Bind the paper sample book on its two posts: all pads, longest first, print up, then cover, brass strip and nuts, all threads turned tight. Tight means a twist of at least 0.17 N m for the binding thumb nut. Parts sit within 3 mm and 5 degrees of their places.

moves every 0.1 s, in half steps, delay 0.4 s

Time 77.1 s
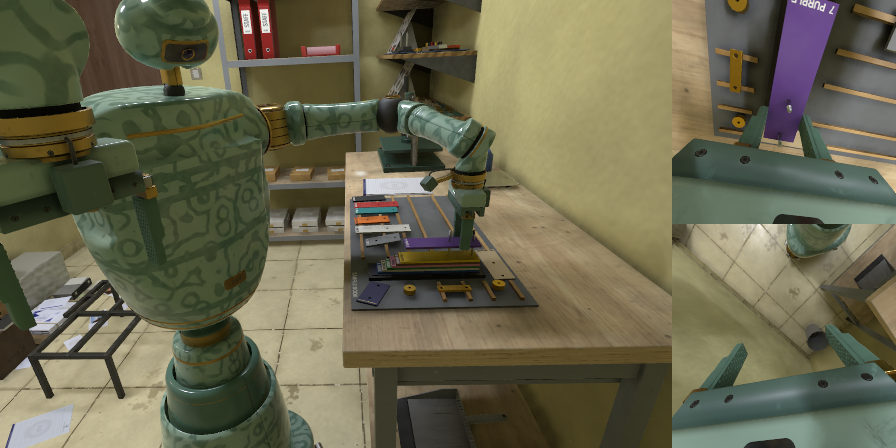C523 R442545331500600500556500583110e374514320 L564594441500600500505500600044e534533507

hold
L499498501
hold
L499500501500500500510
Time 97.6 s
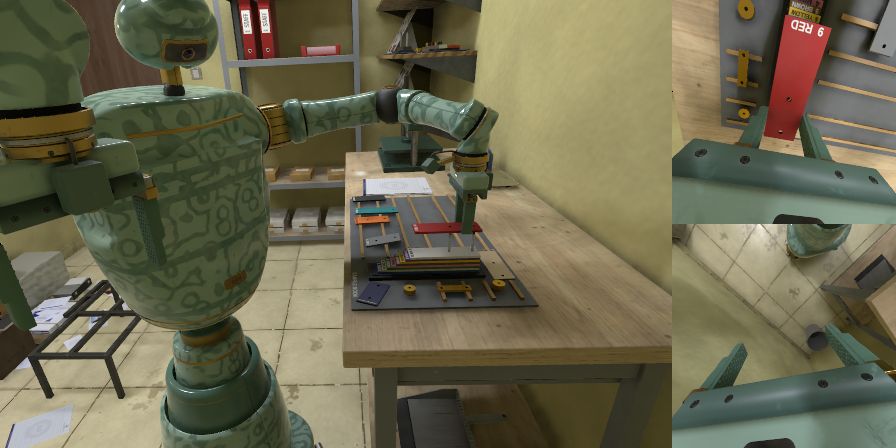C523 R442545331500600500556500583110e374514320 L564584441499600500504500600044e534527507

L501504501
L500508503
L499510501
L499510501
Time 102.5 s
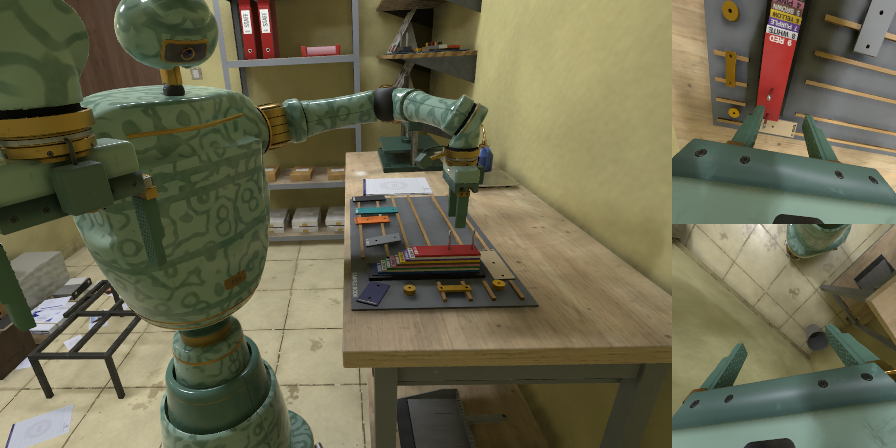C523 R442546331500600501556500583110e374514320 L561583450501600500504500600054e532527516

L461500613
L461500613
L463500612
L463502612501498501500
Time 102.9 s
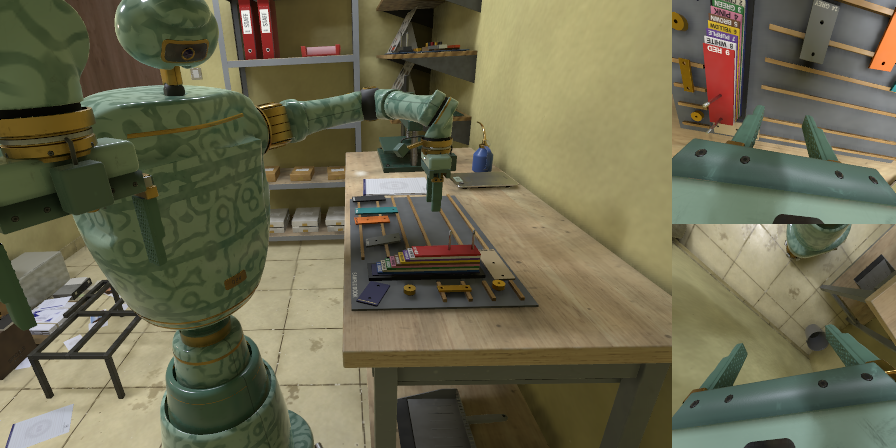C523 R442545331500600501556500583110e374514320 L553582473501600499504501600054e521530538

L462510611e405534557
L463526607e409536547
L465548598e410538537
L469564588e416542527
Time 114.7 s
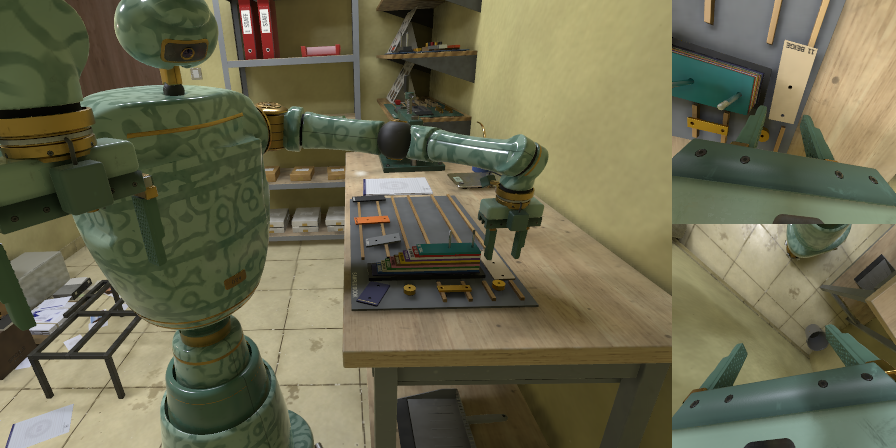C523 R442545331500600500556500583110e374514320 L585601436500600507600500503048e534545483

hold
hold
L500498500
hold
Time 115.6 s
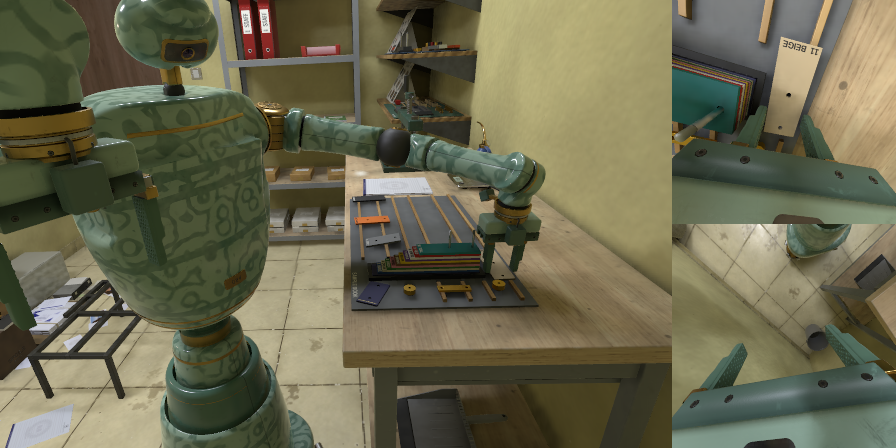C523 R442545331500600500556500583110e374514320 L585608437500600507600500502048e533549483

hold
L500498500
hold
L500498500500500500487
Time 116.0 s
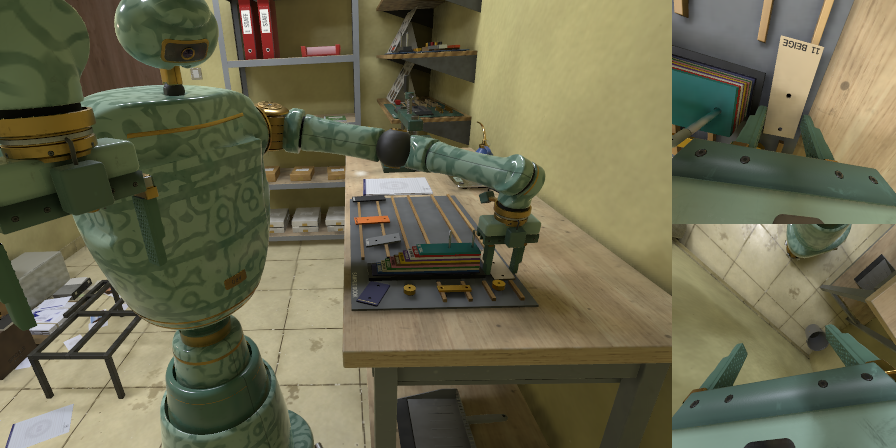C523 R442545331500600500556500583110e374514320 L585609437500600507600500502048e533549482

hold
hold
hold
L499496499
L500480500
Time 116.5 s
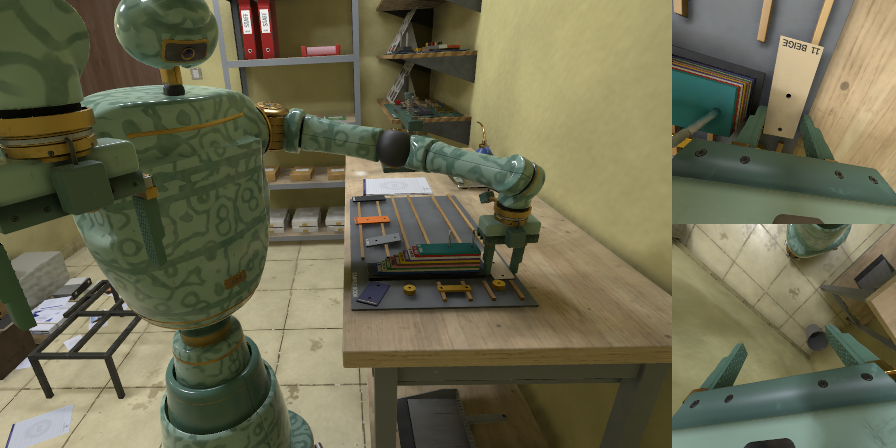C523 R442545331500600500556500583110e374514320 L586609437500600507600500502047e533549482

L500458500
L497436500494500500500
L494424497489496501500e507462534
L492422500490478499500
L487430502493456499500
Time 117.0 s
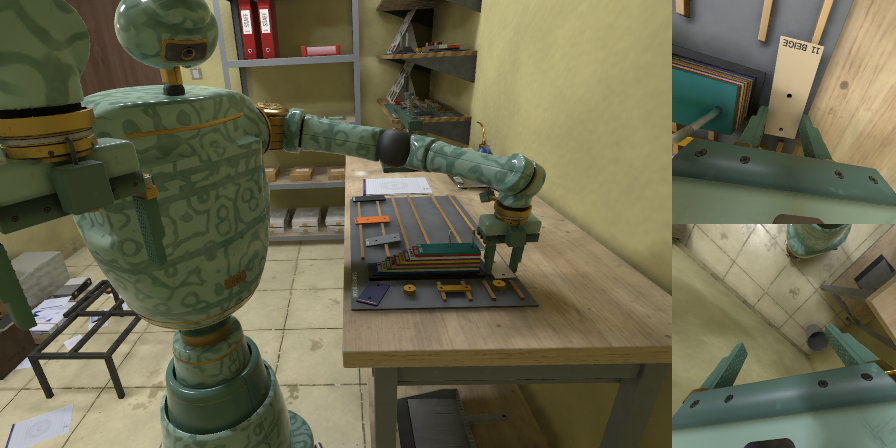C523 R442545331500600500556500583110e374514320 L586608437500600507600500502044e533549482

L480440504496430499500
L476450505500410500500
L471462509500400500500
L465474509500396500500
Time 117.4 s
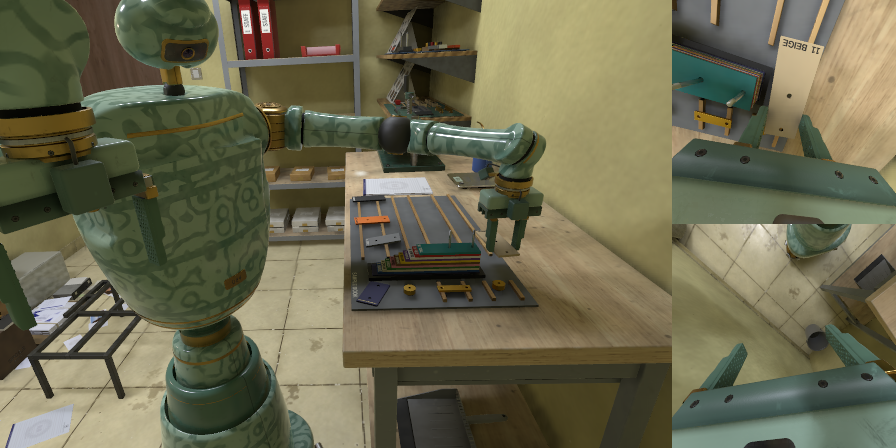C523 R442545331500600500556500583110e374514320 L585593436500600502600500508044e535541488

L455486511499396501500
L448496513499400501500
L447504514500418500500
L453510514501440501500
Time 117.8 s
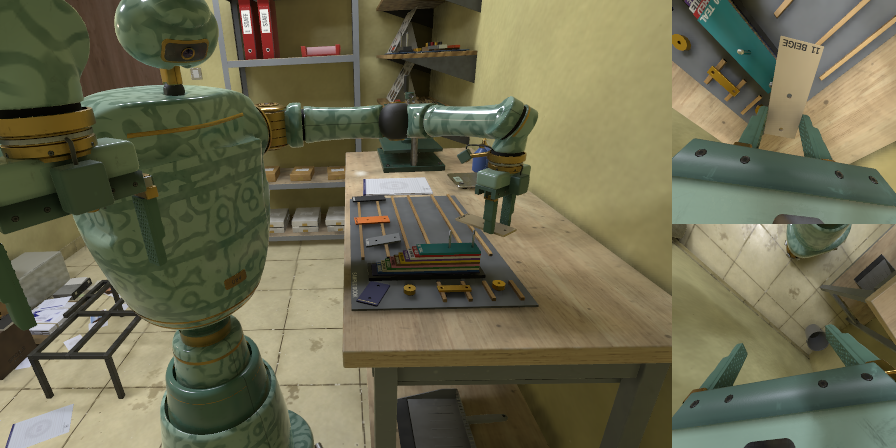C523 R442545331500600500556500583110e374514320 L580583437501600500577499563044e535534494

L468514509500466503500
L483516504
L493512502
hold
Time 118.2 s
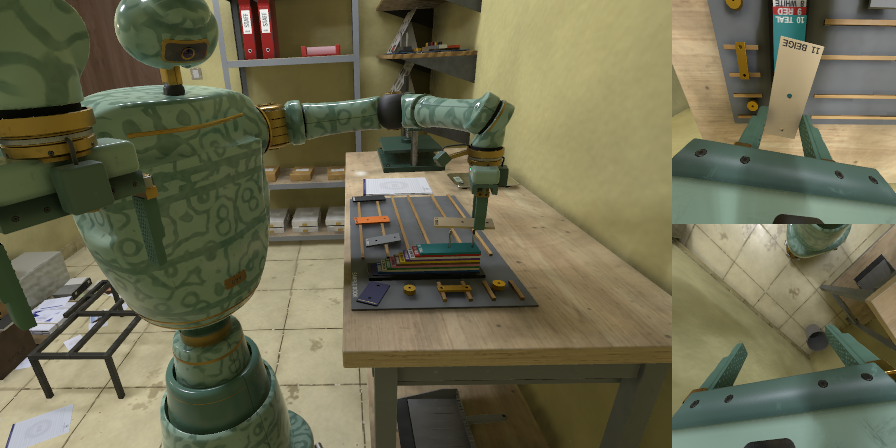C523 R442545331500600500556500583110e374514320 L570581440501600499519500598044e535530503

hold
hold
L500502500
L501506501
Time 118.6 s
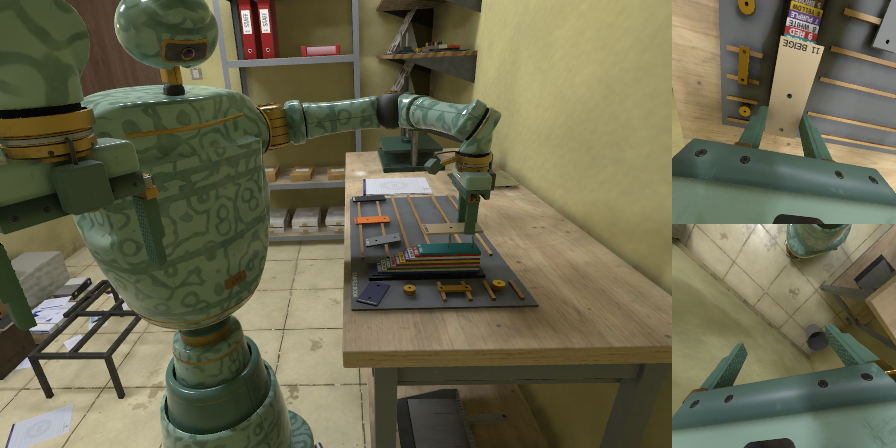C523 R442545331500600500556500583110e374514320 L565584441500600500504500600044e534530506

L501510501
L500510500
L497510500
L497510500
L499510501
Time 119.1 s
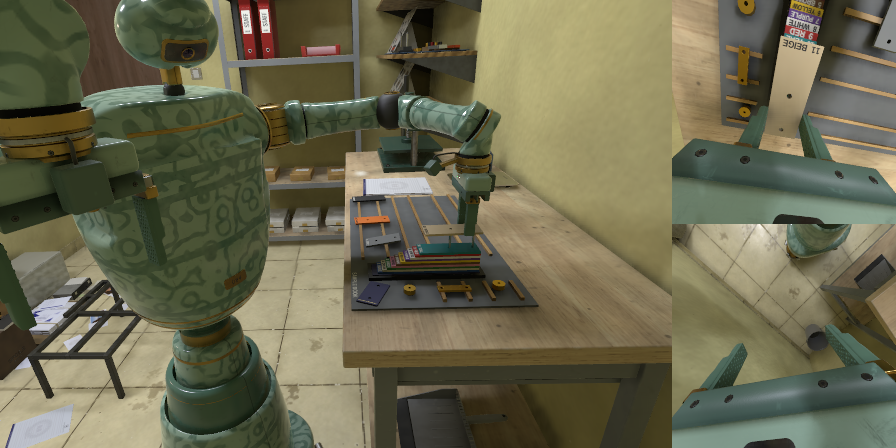C523 R442545331500600500556500583110e374514320 L565585441500600500504500600044e534531506

L500498500
L500498500
hold
hold
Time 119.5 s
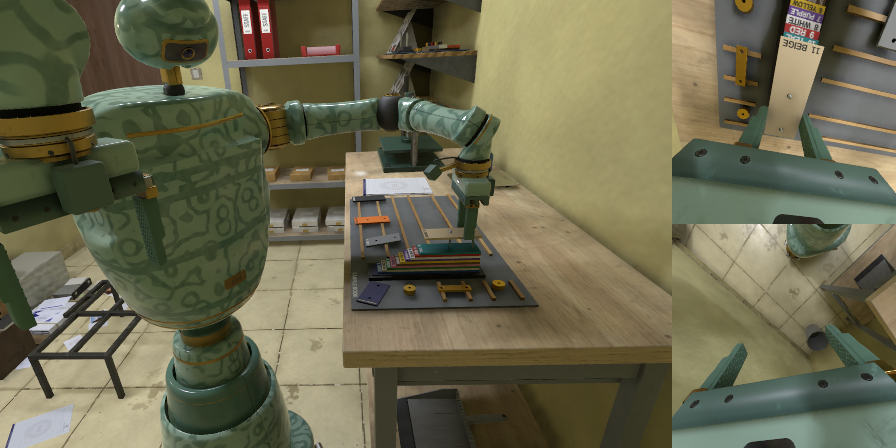C523 R442545331500600500556500583110e374514320 L565587441500600500504500600044e534532506

hold
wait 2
L499496501
L499494501
L499498501
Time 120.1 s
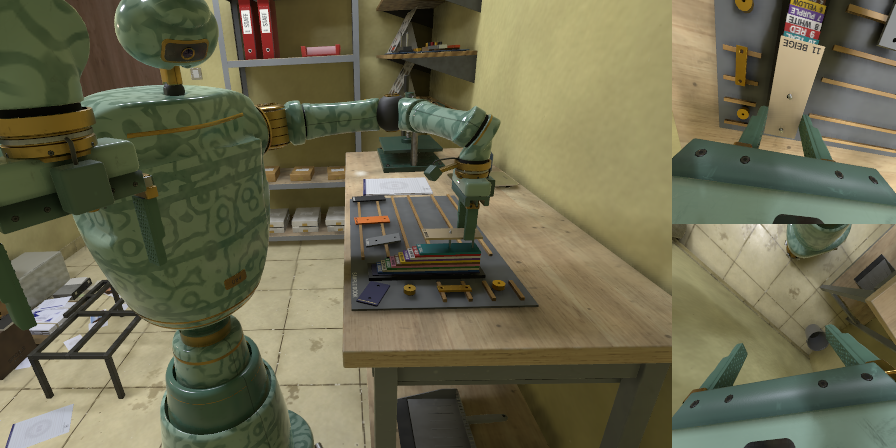C523 R442545331500600500556500583110e374514320 L565587441500600500504500600044e534532506

L499504501
L500510500
L500510500
L500508500
L499502501
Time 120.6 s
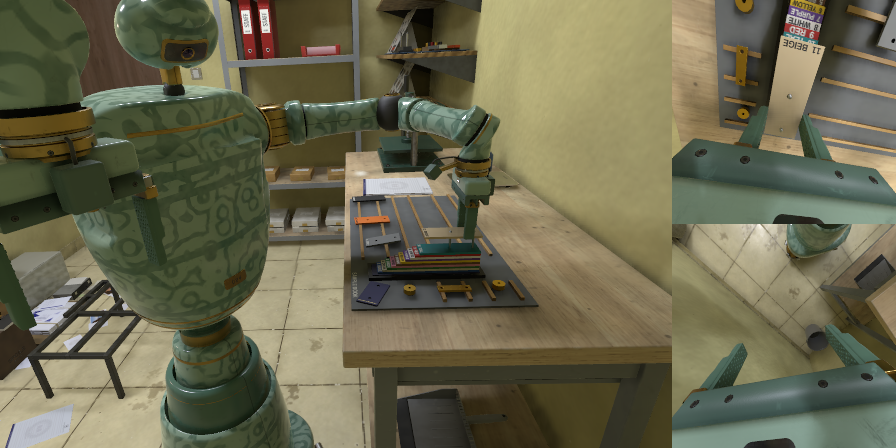C523 R442545331500600500556500583110e374514320 L565587441500600500504500600044e534532506

hold
hold
L500502500
L500514500
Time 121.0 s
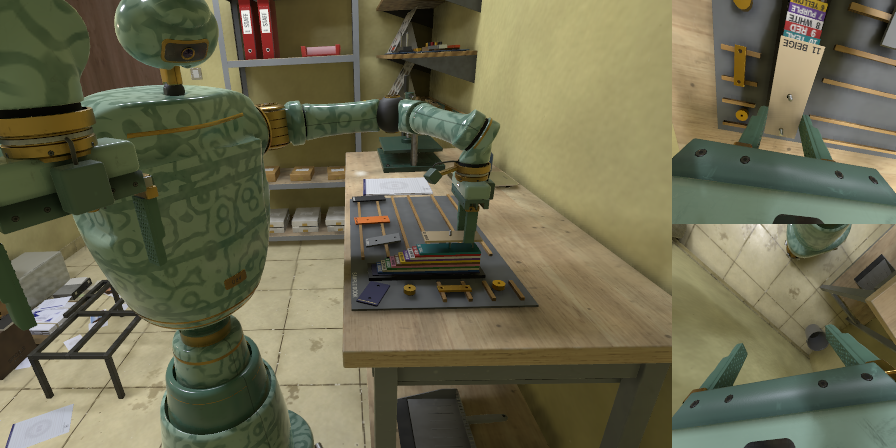C523 R442545331500600500556500583110e374514320 L565589441500600500504500600044e534533506

L499526501
L499528501
L500522500
L500512500
hold
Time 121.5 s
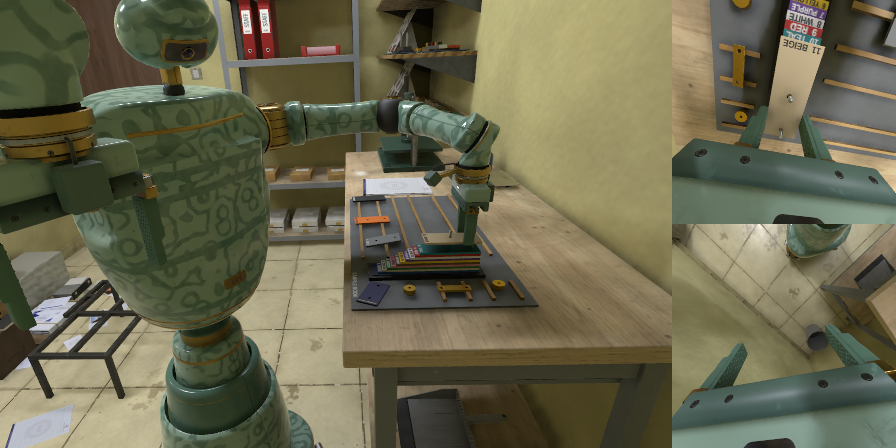C523 R442545331500600500556500583110e374514320 L565591441500600500504500600044e534533506

L499500501
hold
hold
hold
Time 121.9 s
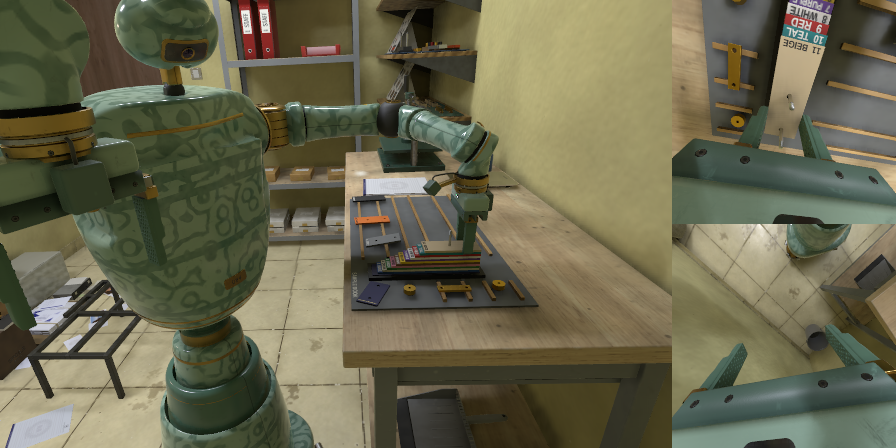C523 R442545331500600500556500583110e374514320 L566595441500600499504501600044e534536506

L499500501500500500510
hold
hold
hold
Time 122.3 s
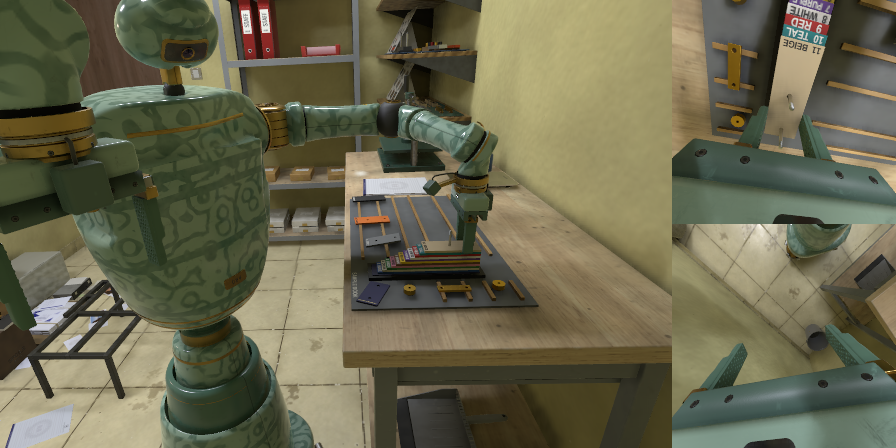C523 R442545331500600500556500583110e374514320 L566595441500600499504501600044e534536506

L500484500
L500462500
L498444509
L491440525
L484452550
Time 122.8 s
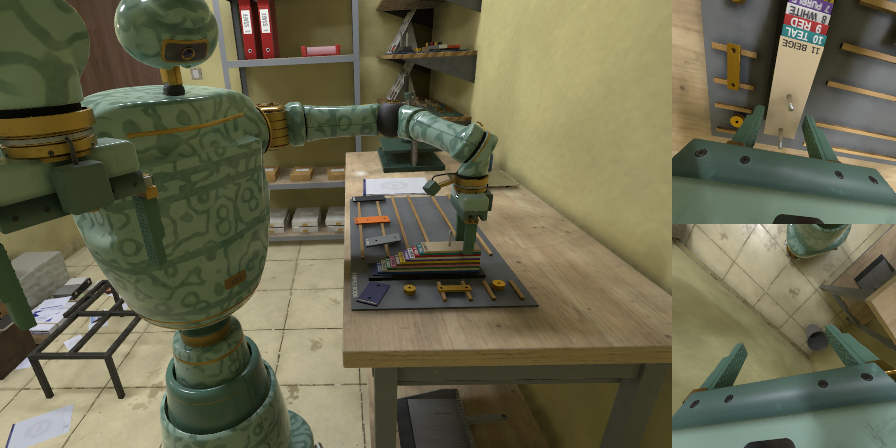C523 R442545331500600500556500583110e374514320 L565595441500600499504501600054e534536506

L476474578
L470490596501498501500
L467498605
L466498607501498501500
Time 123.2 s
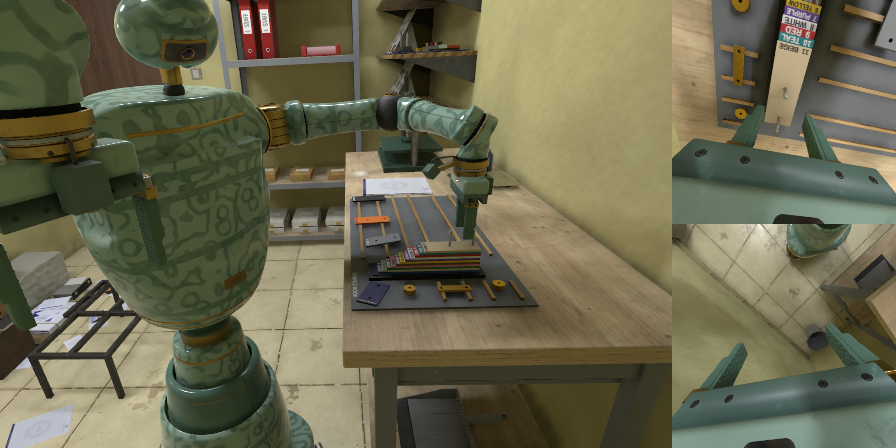C523 R442545331500600500556500583110e374514320 L565585443500600499504501600054e534531509

L466500607
L466500607501498501500
L466500607
L467498608501498501500
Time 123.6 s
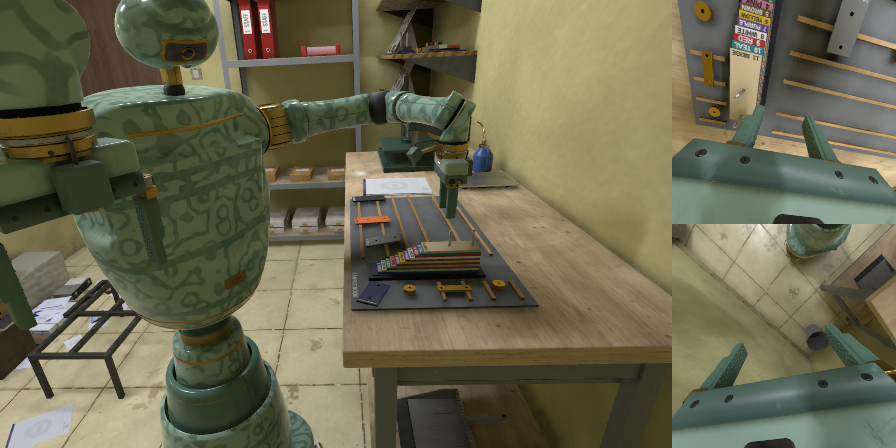C523 R442545331500600501556500583110e374514320 L559582462501600499504501600054e528530527

L467498608501496501500
L466500607
L466500607
L466500607501498501500
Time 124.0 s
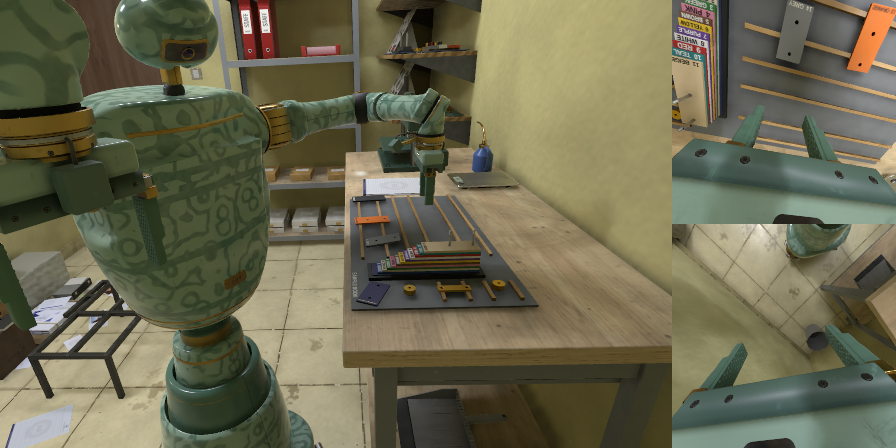C523 R442545331500600501556500583110e374514320 L552582484501600500502500600054e515533546

L466500607e410522549
L466500609501498501500e411526539
L467500608e412524531
L466504607501498501500e416522524
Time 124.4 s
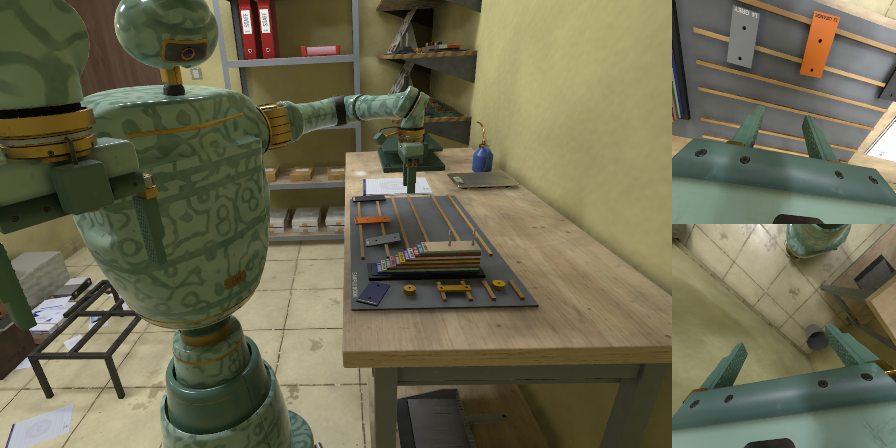C523 R442545331500600501556500583110e374514320 L545582506501600500501500600054e498536561

L467514605501496501500e419526518
L467532599e428530511
L472554591e436544502
L476566578e450552496
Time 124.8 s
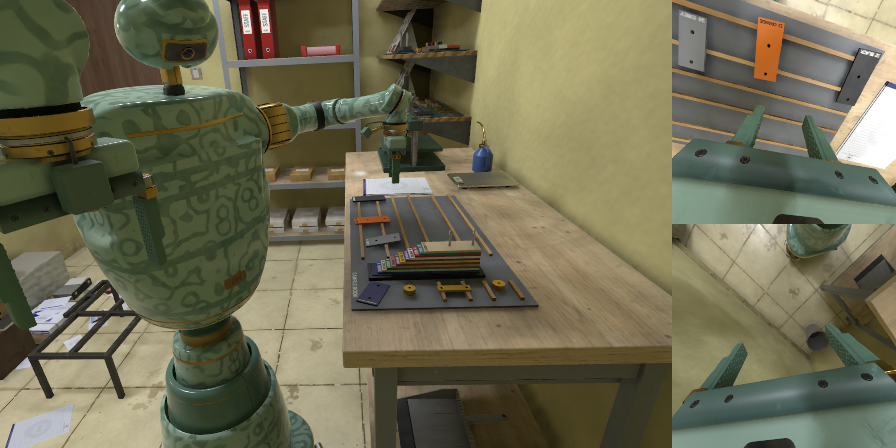C523 R442545331500600500556500583110e374514320 L538582528501600499499501600054e479540569

L478568566e456550492
L482560553e466546490
L486544536e478534491
L491526522e490522493
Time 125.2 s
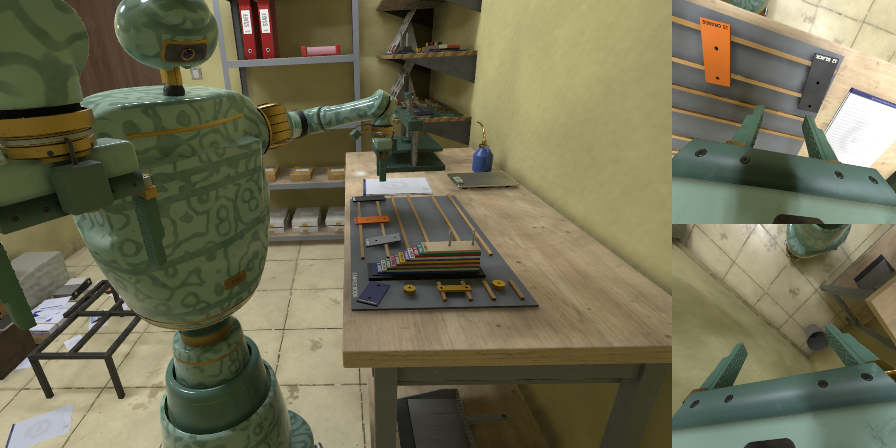C523 R442545331500600501556500583110e374514320 L531589548500600499498501600054e464548571

L496510510
hold
L500498500500498500500
hold
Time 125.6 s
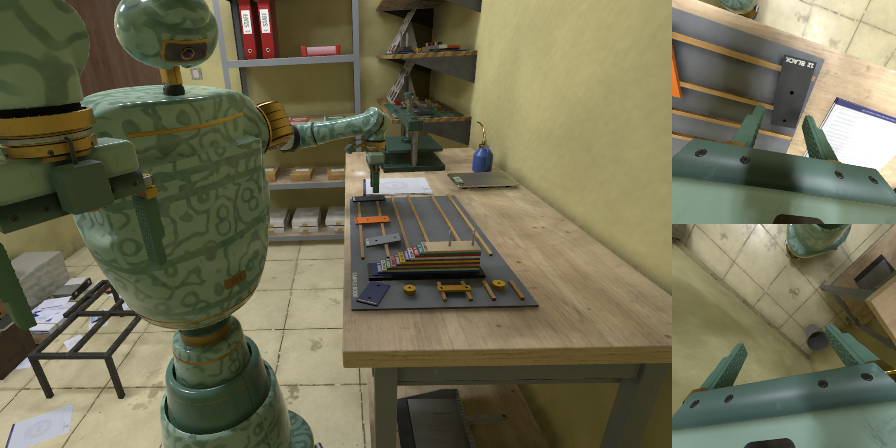C523 R442545331500600500556500583110e374514320 L528601559500600499498501600054e457557569

hold
L500516500
L501530499
L500532500
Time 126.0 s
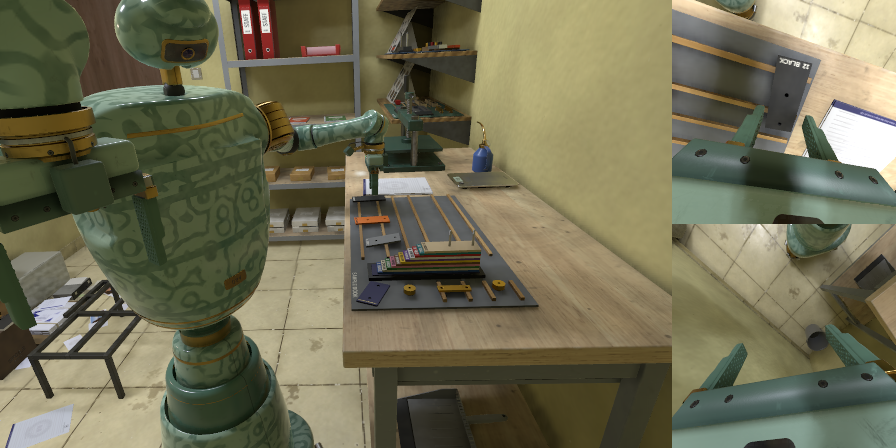C523 R442545331500600500556500583110e374514320 L527603560500600500497500600054e456558569

L497524500e497522492
L497512500
hold
hold
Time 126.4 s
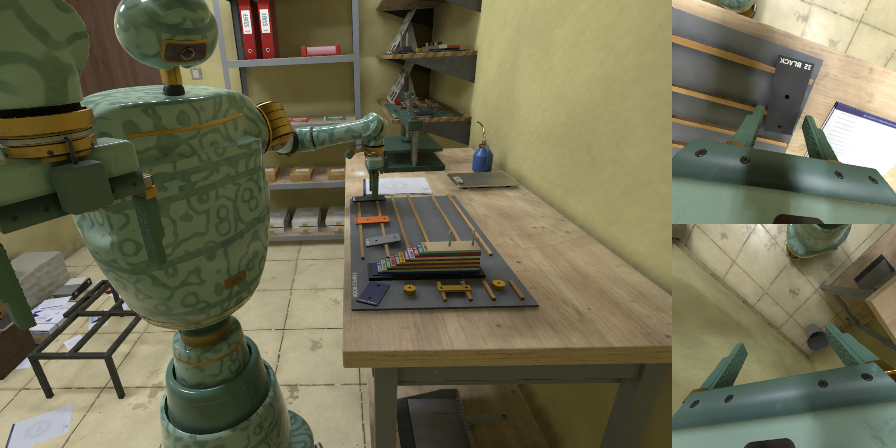C523 R442545331500600500556500583110e374514320 L527606560500600500497500600054e456560568

L500500500500500500481
hold
hold
L500498500
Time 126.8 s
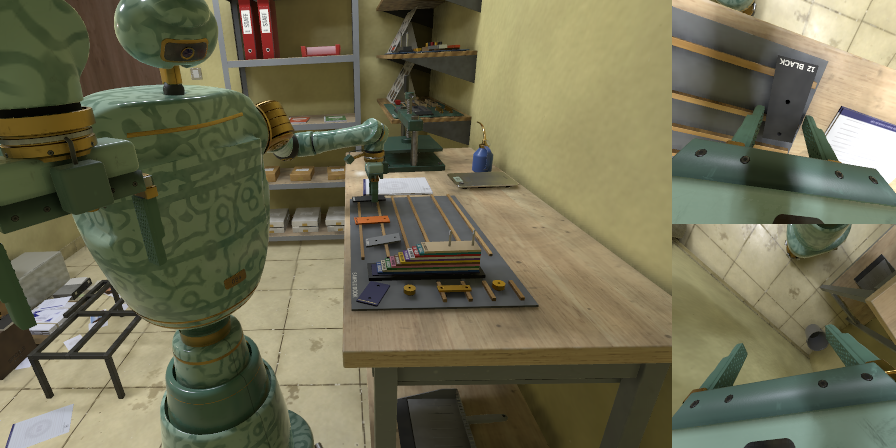C523 R442545331500600500556500583110e374514320 L527609560500600500497500600054e456563567

L500494500
L501474499
L503448494
L505424483e512448516
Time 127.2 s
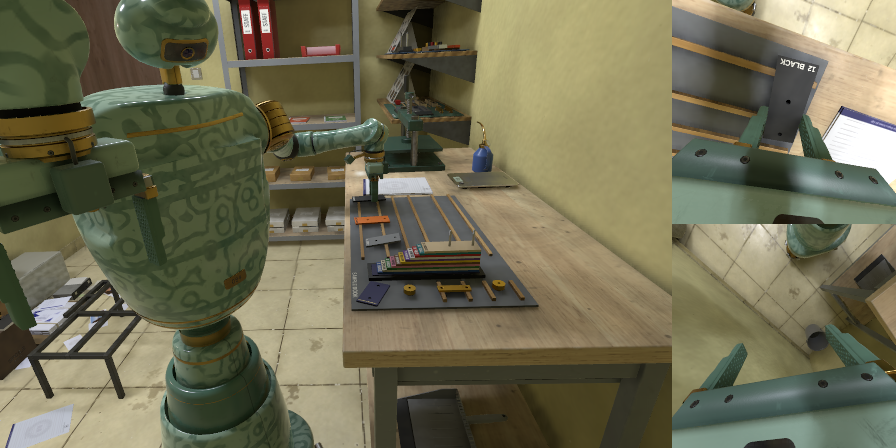C523 R442545331500600500556500583110e374514320 L527609560500600500497500600044e456563567

L510412468e521440516
L516416452500502500500e532442512
L521428435e543446509
L525446418499502501500e555452501
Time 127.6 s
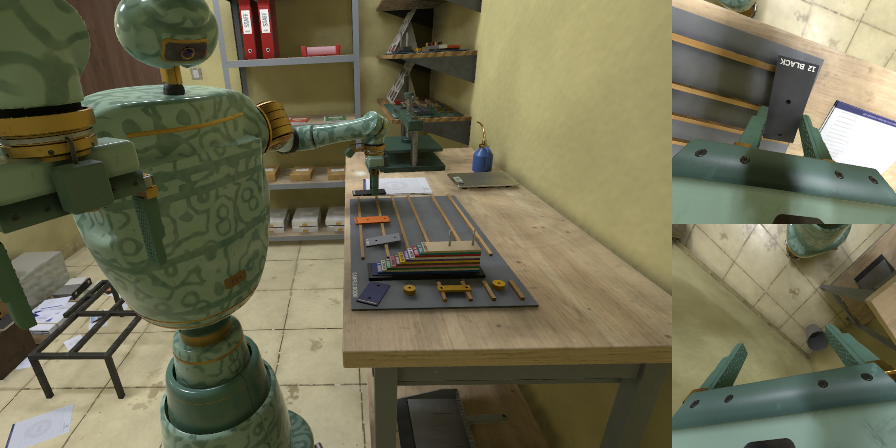C523 R442545331500600500556500583110e374514320 L528602560500600500497500600044e456558569

L528462406499502501500e563460495
L530478398e572470489
L531490394500502500500e581480482
L531496394
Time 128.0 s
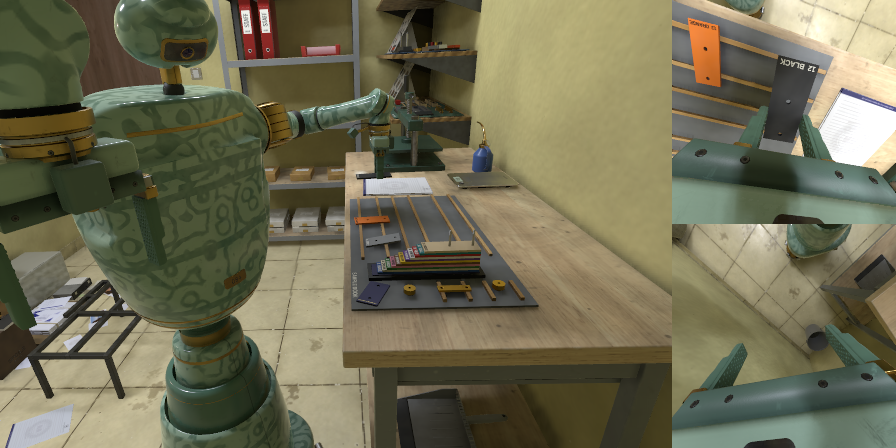C523 R442545331500600500556500583110e374514320 L531585548500600500498500600044e463547571

L530500395499502499500
L531500394499502499500
L533500392499502499500
L534500393499502499500
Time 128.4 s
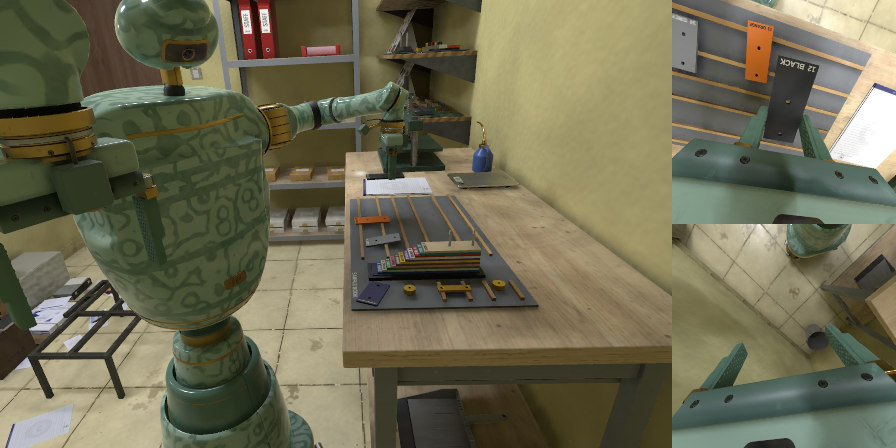C523 R442545331500600500556500583110e374514320 L538581527500600501499499600044e478539569

L533500395499502499500
L533500395499502499500
L531500394e576488428
L531498394499502499500e569486420
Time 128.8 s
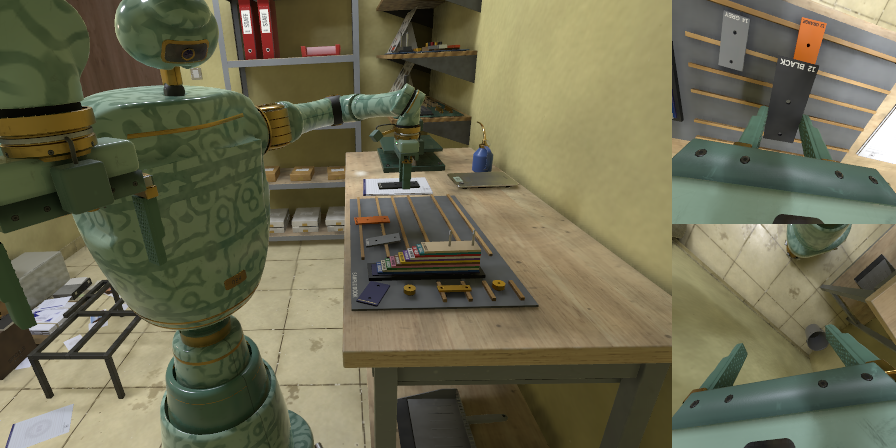C523 R442545331500600500556500583110e374514320 L544581504499600501500499600044e497535561

L533498395e563484415
L533500395499502499500
L533498395
L531500396500502497500
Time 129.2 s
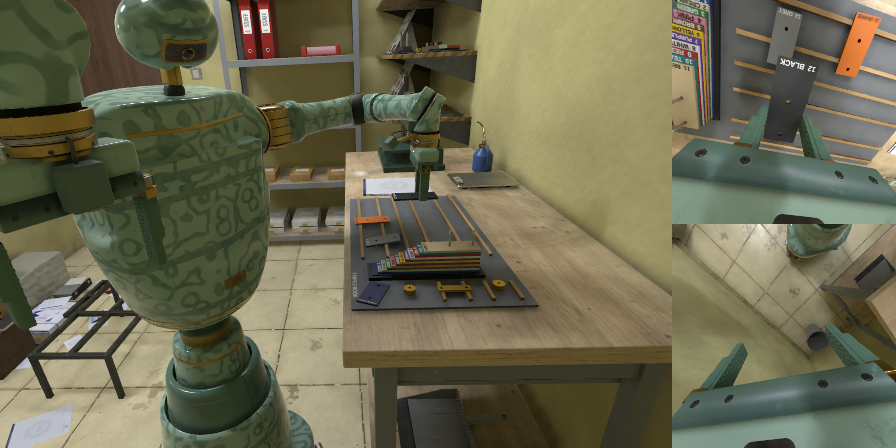C523 R442545331500600500556500583110e374514320 L551581482499600500502500600044e515533547

L530502404
L525504418497502497500
L522508434497502497500
L516514458
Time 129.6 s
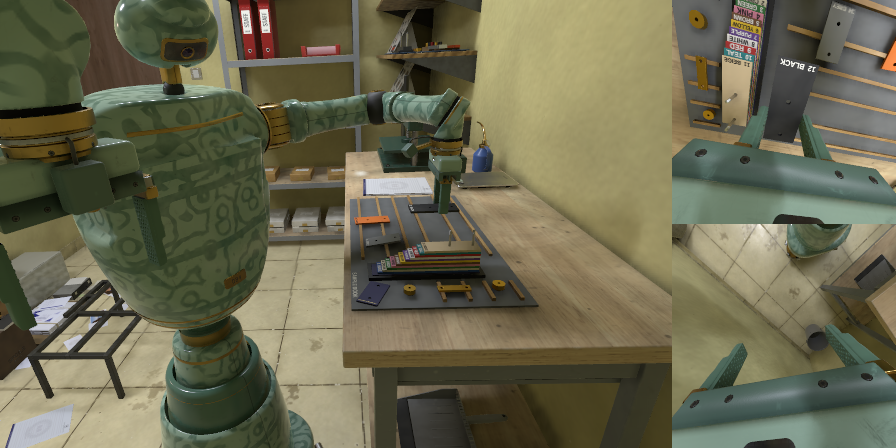C523 R442545331500600500556500583110e374513320 L558581460499600500503500600044e528531528

L510516477
L505510491
hold
hold
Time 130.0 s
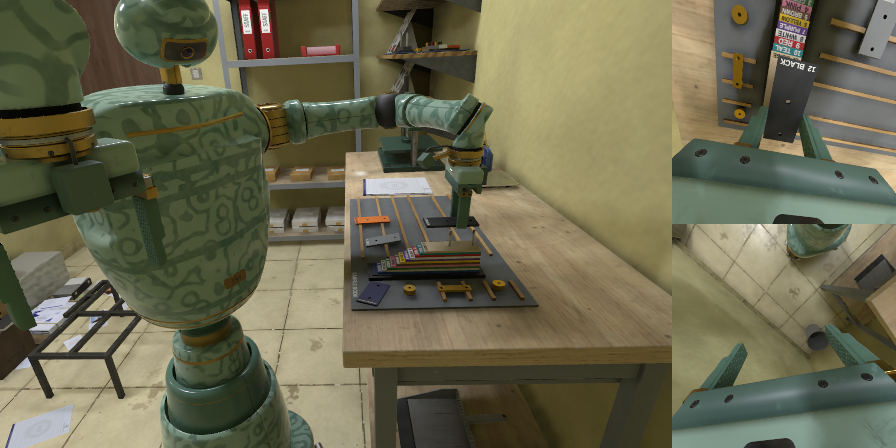C523 R442545331500600500556500583110e374513320 L563582443499600500504500600044e533531510

L500498503
hold
hold
L499502501
L499506501
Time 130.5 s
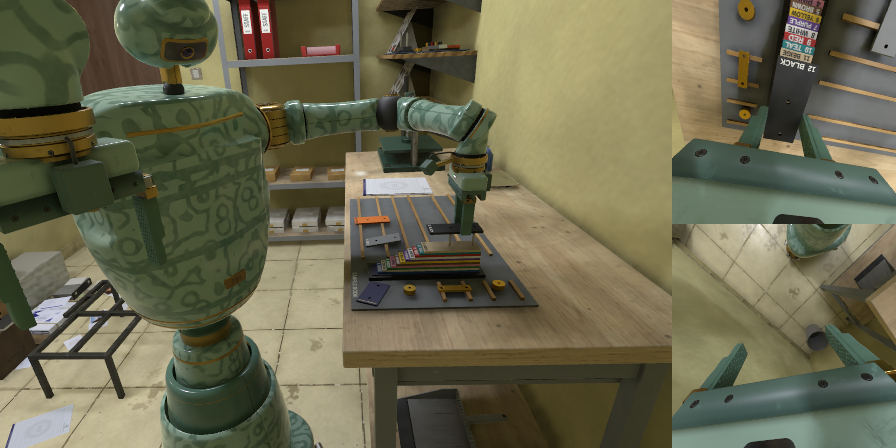C523 R442545331500600500556500583110e374513320 L564584441500600500504500600044e534532507

L499508501
L500510500
L500510500
L499510501
L499510501
